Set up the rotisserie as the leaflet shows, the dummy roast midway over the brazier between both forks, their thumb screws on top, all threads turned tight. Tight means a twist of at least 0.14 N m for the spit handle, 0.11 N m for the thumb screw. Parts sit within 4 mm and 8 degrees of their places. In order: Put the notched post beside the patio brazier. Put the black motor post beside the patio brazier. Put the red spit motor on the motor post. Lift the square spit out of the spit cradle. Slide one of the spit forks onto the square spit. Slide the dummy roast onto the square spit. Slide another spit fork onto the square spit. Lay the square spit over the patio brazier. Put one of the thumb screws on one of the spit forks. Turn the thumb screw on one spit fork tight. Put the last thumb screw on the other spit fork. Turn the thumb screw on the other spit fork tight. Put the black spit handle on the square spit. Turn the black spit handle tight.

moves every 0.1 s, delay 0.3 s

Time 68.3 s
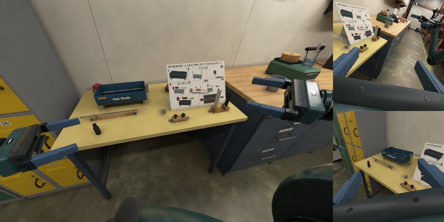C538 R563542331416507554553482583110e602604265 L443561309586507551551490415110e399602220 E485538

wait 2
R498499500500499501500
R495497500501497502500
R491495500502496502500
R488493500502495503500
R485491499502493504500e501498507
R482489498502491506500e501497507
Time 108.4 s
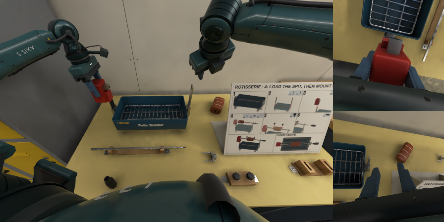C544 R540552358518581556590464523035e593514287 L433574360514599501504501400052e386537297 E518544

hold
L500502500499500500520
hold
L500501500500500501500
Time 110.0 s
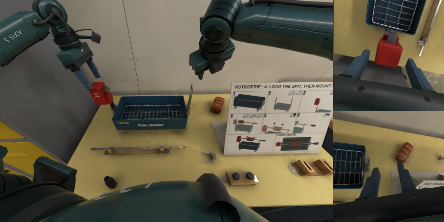C544 R540552358518581556590464523035e593514287 L431563360514599501504501400072e387535299 E518544

R500488500e501487500 L500488500e500485499
R500480500e501480500 L500480500e500479499
R500476500e500477499 L500476500e500477500
R500473500e500476499 L500473500e501477501
R500475500e500477499 L500475500e501478501
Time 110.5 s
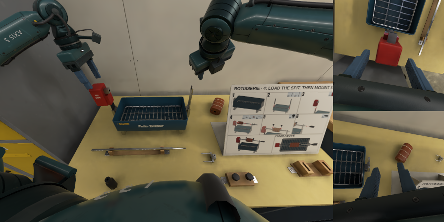C544 R540553358518581556590464523035e593514287 L431563360514599501504501400072e387534299 E518544

R500478500e500479500 L500479500e500479500
R500479500e500479500 L500479500e500479500
R500480500e501480500 L500480500e500480500
R500484500e501481500 L500483500e499480499
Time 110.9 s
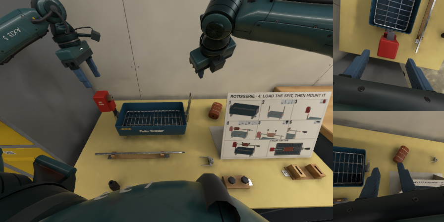C544 R540551358518581557590464523035e593513287 L431562360514599501504501400072e387533299 E518544

R500492500e501488500 L500492500e499486498
hold
R500500500
hold
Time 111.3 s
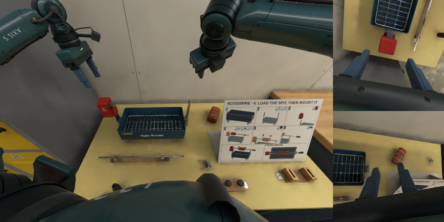C544 R540551358518581556590464523035e593513287 L431562360514599501504501400072e387533299 E518544

hold
R493519491498510510500
R487538482496520520500
R485547478495525523500
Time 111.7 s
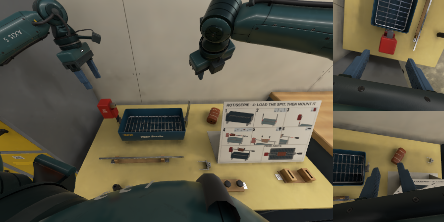C544 R540552358518581556590464523035e593514287 L431563360514599501504501400072e387534298 E518544

R484546478494527522503
R484545478493527521500
R484545477492527520500e503529503
R485544478491528519500e502529502
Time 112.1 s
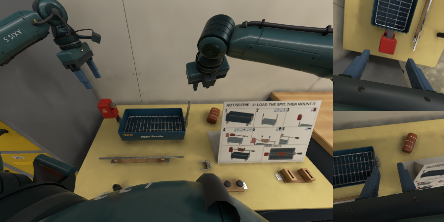C544 R536565352511587549599486501035e594522288 L431563360514599501504501400072e387534298 E518544

R484544478490528518500e499530502
R484544478489528516500 L500500500
R484544478488529515503
R484544478488530514500
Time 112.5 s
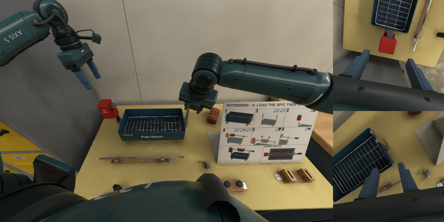C544 R529586343501594535591514460038e595536290 L431564360514599501504500400072e387534298 E518544

R484543478487529513500
R484543477486529512500
R484543478485530510500
R484543478485530509500
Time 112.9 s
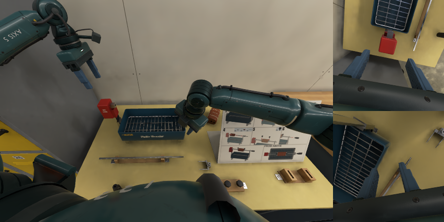C544 R523602334493597522566521428041e594550290 L431563360514599501504501400072e387534299 E518544

R485539480485527507500
R491525487490517504500
R497509495497506502500
hold
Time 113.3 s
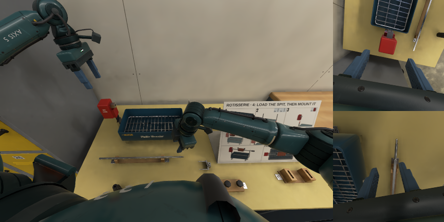C544 R515624323481598505519508402041e592565287 L431563360514599501504501400072e387534299 E518544

hold
R500499501
hold
R490502501500500500495
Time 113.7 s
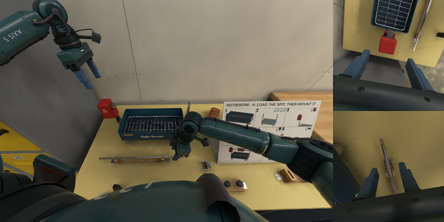C544 R513631320477597500503500400041e591571285 L431563360514599501504501400072e387534299 E518544

R472507501500501500500
R459511501500501500495
R455513501500501500500e459505510
R465514501
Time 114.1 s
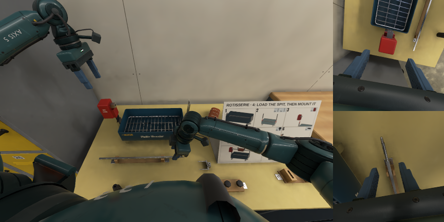C544 R513631320477597500503500400041e589571286 L431563360514599501504501400072e387534299 E518544

R480515501
R494516501500501500496
R499516500
R500513500
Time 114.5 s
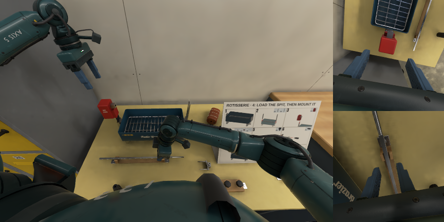C544 R496636321477597499502500400032e574574289 L431563360514599501504501400072e387534298 E518544

hold
R500501500
hold
R500500500501500500472
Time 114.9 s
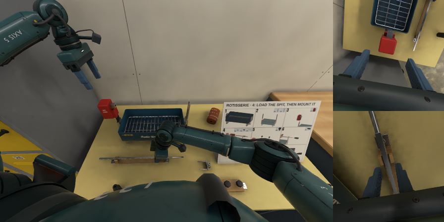C544 R493643321478597499501500400028e571577288 L431563360514599501504500400072e387534298 E518544

hold
hold
hold
hold
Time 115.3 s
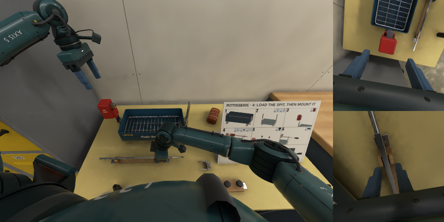C544 R493644321478597500501501400024e571577288 L431563360514599501504501400072e387534298 E518544

hold
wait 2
R500486500
R503470501501500500500
R513460505508501500500
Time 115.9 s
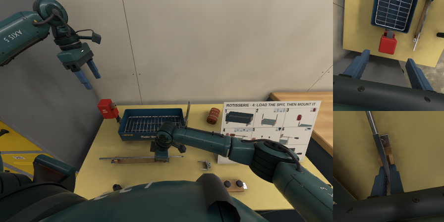C544 R493644321478597500502501400007e571577288 L431563360514599501504501400072e387534298 E518544

R525457508516502499500
R533458510520503499500
R537460511521503499500
R540462512521503498500e541477491
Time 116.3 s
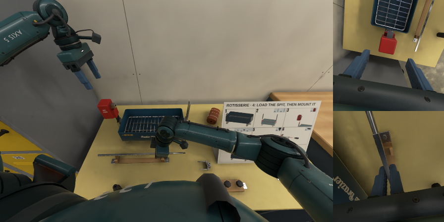C544 R494635321478598502501503400007e575573289 L431563360514599501504500400072e387534298 E518544

R540463511520503498500 L503502498
R541464511520503498500 L520510491500500499500
R542464512520503498500 L538519484500501498500
R543463512521503497500 L547523480500501498500
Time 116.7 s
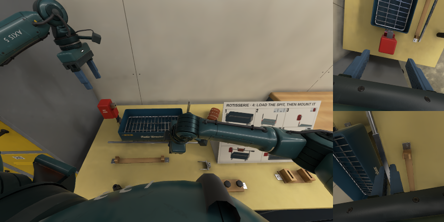C544 R511615326482591536497536407007e593563287 L431563360514599501504500400072e387534298 E518544

R542463512521504497500 L547523480500500498500
R543463511521504498500 L547524480500500497500
R543463511521504498500 L547524480500500497500
R543463511521504497500 L547524480500500497500
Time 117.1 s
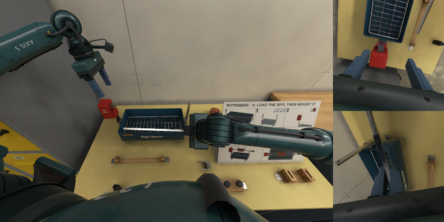C544 R529599331487577563495563422007e608556279 L444570355516599501503501400072e387535299 E518544

R543463511520504497500 L546524480500501497500
R543464510520504497500e525491464 L545524480499501497500
R544463509521504497500e522493462 L547525480e522504522
R544463509521504498500e518497462 L547524480500500497500
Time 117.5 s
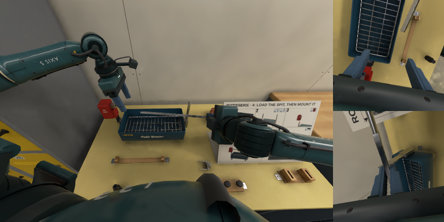C544 R548583336494554584495584446007e622552266 L465581346520598501503501400072e391537305 E518544

R545463509521504498500e515497463 L546524480
R545463509521505497500 L545525480500500497500
R541465508520505497500 L546525480500500497500
R526478504512503498500 L546526481500501497500
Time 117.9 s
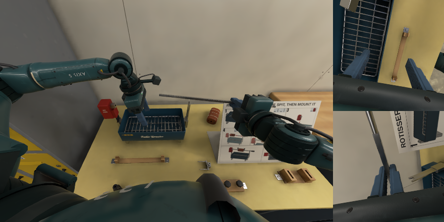C544 R567567340501526597497597474007e631549250 L485591338523597501502500400072e401539315 E518544

R509492501 L546526481500501497500
L545526481500500497500e540515515
L545527481e544515513
R500501500501500501500 L545527482501500498500e544518509
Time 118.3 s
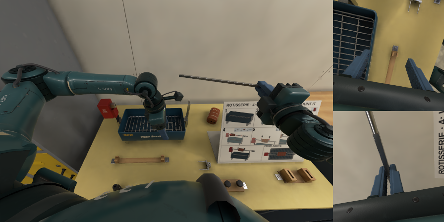C544 R583554343507501600500600499007e635548239 L503601331526597500502500400072e416545324 E518544

L544528482501500497500e542520505
L543528482500500497500
L542530482500501497500
L540534484500501497500
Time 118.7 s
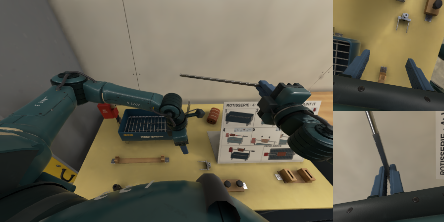C544 R583554343507500600500600500007e635549239 L525614322529596500501500400072e435553330 E518544

L534535486
L520523492501500498500
hold
L500500502
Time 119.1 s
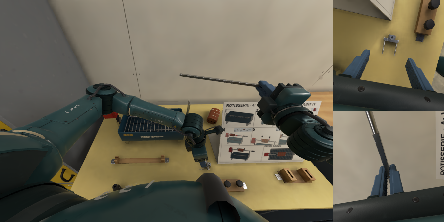C544 R583554343507500600500600500007e635549239 L542626315533595500500500400072e453563329 E518544

hold
L501502501500499500491
L504516504500498500500
L507529506500498501488
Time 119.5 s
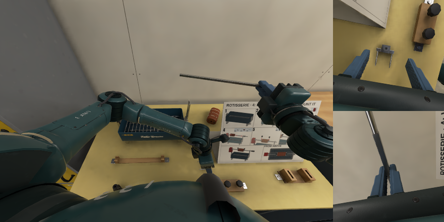C544 R583554343507500600500600500007e635549239 L549634312534594500500500400072e458567328 E518544

R500499500 L507530505
L506521502500499500500
L503511500
hold
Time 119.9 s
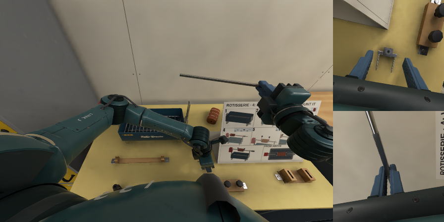C544 R583554343507500600500600500007e635549239 L551640313534594501503500400059e460570326 E518544

hold
L500500500500500500460
L500500500500500500460
L500500500500500500460
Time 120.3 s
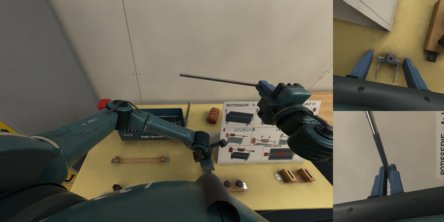C544 R583553343507500600500600500007e635549239 L552646314534594501503500400059e462573324 E518544

L500500500500500500460
L500500500500500500490
L500500500500500500490
L500500500500500500490
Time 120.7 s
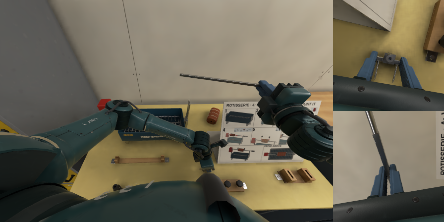C544 R583554343507500600500600500007e635549239 L552646314534594501503500400043e462573324 E518544

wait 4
R500519500 L500490500
R500536500500501501500 L500478500500501500500
R500528500 L499463502500502500500
R500509500 L497451503500504500500e494471512
R499500499 L493445504500505500500
L491446506500505501500
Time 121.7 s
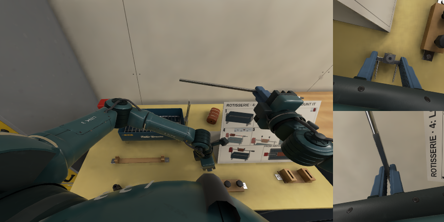C544 R583559343508500600500600500007e635552239 L553643314534594501503500400043e462571325 E518544

L488448509500505501500
L485447511500505500500
L482449512499505500500
R500499500 L480450514499505500500
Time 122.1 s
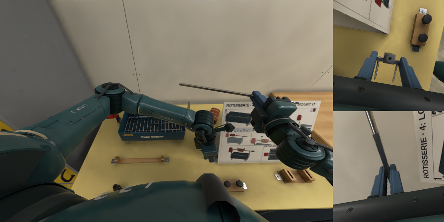C544 R583564343508500600500600500007e634554239 L550619316534594499497500400043e458559330 E518544

L478453516500505501500
L475454518500505501500
L473456520500505500500
L472459521500505500500
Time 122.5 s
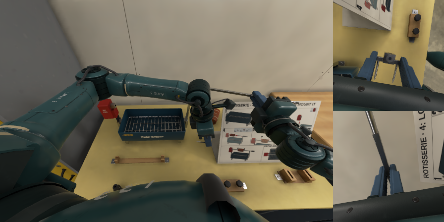C544 R583564343508500600500600500007e634554239 L542597321534594496489500401043e449547333 E518544

L470460522500505500500
L468462523500505500500
L465465525500505500500
L464470526500504500500
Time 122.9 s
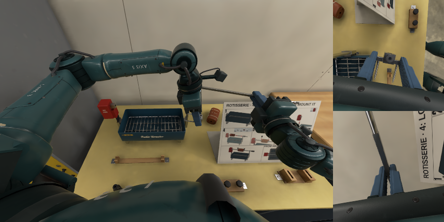C544 R583564343508500600500600500007e634554239 L532580327533594494483500402043e438539332 E518544

L463482526500504500500
L466494524500505500500
L478500516
hold
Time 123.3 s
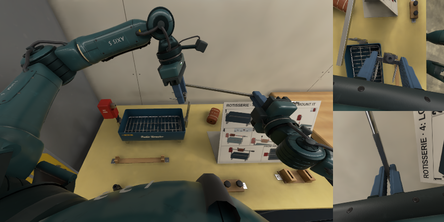C544 R583564343508500600500600500007e634554239 L516562339533594492475500403043e427534329 E518544

L500500500500500501500
hold
L501500503e501496500
L507499518
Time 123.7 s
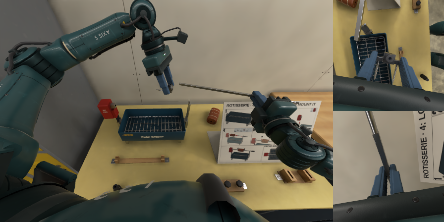C544 R583564343508500600500600500007e634554239 L506561346533594490470500405043e421534327 E518544

L513500534
L514507538501499500500
L511514532
L506511517501499500500
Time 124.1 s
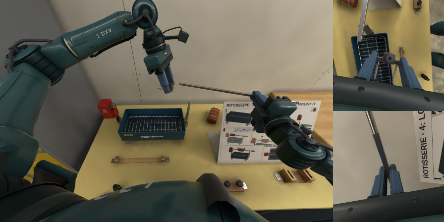C544 R583564343508500600500600500007e634554239 L507560349533594490470500405043e423533328 E518544

L502504506
hold
hold
L501499499
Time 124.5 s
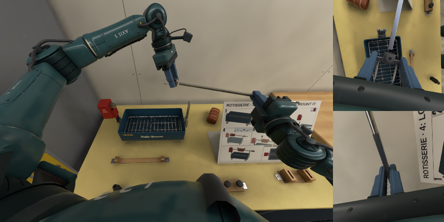C544 R583564343508500600500600500007e634554239 L511564362532594490471500404043e431534330 E518544

L503499498500500501500
L505499497
L506499498
L507500498
L507500498
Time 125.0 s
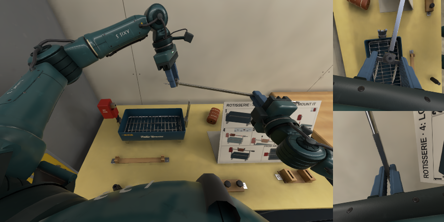C544 R583564343508500600500600500007e634554239 L512564362532594491471500404043e432534330 E518544

hold
hold
hold
L516500495
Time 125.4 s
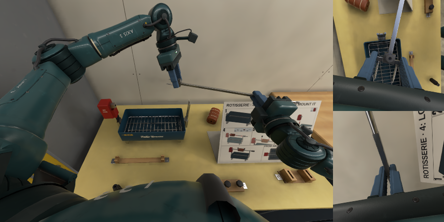C544 R583564343508500600500600500007e634554239 L515564361531594491471500404043e435534331 E518544

L532500490
L539500487
L536499488500500500520
L522499493
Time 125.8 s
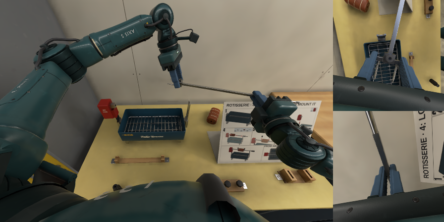C544 R583564343508500600500600500007e635554239 L518564360532594491471500404043e437533331 E518544

hold
hold
hold
hold
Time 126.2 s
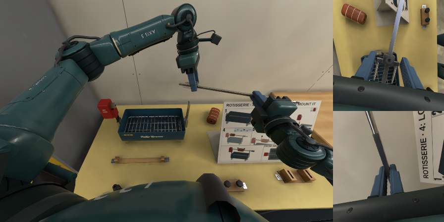C544 R583564343508500600500600500007e634554239 L532564356531595490471500404053e448532333 E518544

L499498500
L494484501
L488471503500500499513
L477471504
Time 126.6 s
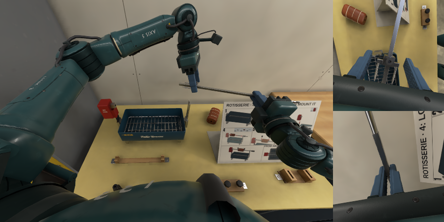C544 R583564343508500600500600500007e634554239 L532564356531594490471500404063e448532333 E518544

L466481504500500500526
L458495504
L456508503
L455516503
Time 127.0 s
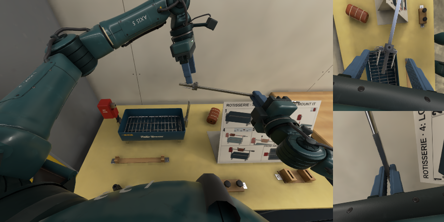C544 R583564343508500600500600500007e634554239 L524554357532594491471500404077e444529332 E518544

L455519504e460511489
L456521504e462509487
L459521503
L475513502
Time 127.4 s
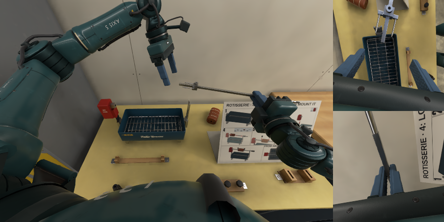C544 R583564343508500600500600500007e634554239 L505557358532594491471500404090e428532329 E518544

L492503501
hold
hold
B500499499
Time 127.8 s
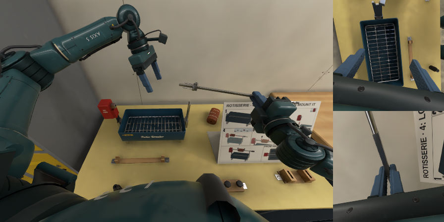C544 R583564343508500600501600500007e635554239 L492565359532594491471500404090e415536324 E518544

B500496491
B500490476
L502500499 B500483459
B500476446
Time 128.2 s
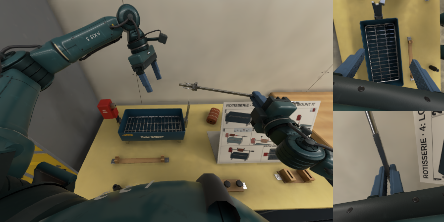C544 R583564343508500600501600500007e634554239 L492565359532594491471500404090e415536324 E518544

B500472438
B500471433
B499472434
B499474440
